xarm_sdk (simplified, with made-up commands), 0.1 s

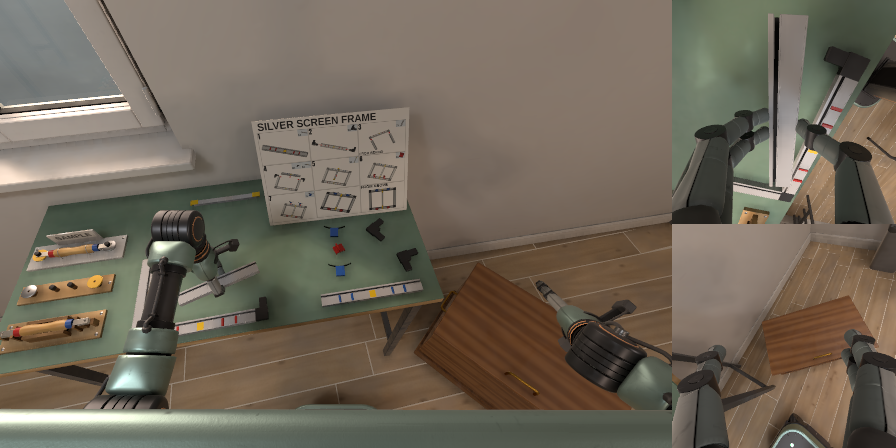R 336 -485 153, 50 -46 -73, -77 -63 -13, 126, tips 0 -75 146, 12 74 147, -12 74 147. L 440 287 76, 0 0 -100, -90 -44 0, 26, tips 0 21 145, 12 -22 146, -12 -22 146. Base. Head 0 56. Camera 122 -1 801, 56 0 -83, 0 -100 0
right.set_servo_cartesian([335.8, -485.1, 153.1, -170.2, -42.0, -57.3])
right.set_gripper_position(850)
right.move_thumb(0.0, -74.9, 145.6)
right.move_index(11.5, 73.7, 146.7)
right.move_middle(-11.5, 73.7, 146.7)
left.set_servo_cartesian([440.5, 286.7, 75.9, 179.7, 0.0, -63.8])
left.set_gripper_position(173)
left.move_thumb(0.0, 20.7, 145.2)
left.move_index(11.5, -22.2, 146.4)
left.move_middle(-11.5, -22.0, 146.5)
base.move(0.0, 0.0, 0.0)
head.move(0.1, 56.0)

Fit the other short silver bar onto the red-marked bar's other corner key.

right.set_servo_cartesian([336.5, -484.9, 153.0, -170.2, -42.0, -57.4])
right.move_index(11.5, 73.6, 146.8)
right.move_middle(-11.5, 73.6, 146.8)
left.set_servo_cartesian([442.8, 285.7, 75.6, 179.7, 0.0, -62.5])
left.set_gripper_position(74)
left.move_thumb(0.0, 5.5, 139.9)
left.move_index(11.5, -10.8, 142.9)
left.move_middle(-11.5, -9.2, 142.5)
base.move(0.1, 0.0, 0.0)
